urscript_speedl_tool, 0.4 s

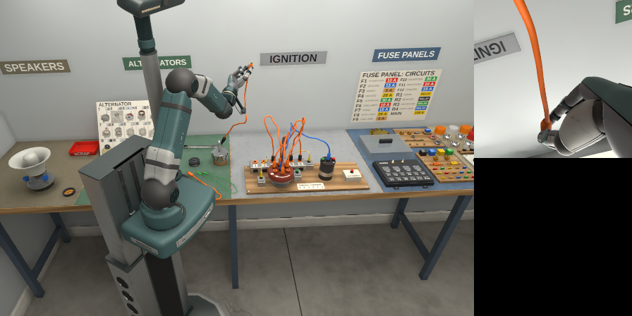R 43 501 1375, 75 -58 33, -43 -5 90, 2, tips 15 34 124, 16 58 125, 7 45 62. Base. Camera 1895, -1 58 81, 100 2 0

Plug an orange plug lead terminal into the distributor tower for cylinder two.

speedl(in_tool([-0.131, -0.083, -0.081, 0.01, -0.16, -0.03]), a=5)
rq_move(255)
set_thumb([0.000, 0.000, 0.000])
set_index([0.000, 0.000, 0.000])
set_middle([0.000, 0.000, 0.000])
set_base([0.000, 0.000, 0.000])
